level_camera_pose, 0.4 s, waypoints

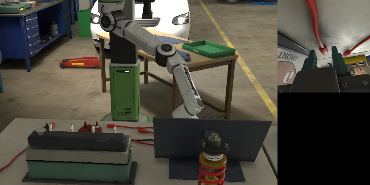R 343 791 1333, 70 71 -10, 14 0 99, 36. Base. Camera 1578, 0 36 93, 100 1 0
R586698583570571490514500599036 B500500500

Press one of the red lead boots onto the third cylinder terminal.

R588700583570571490514500599000
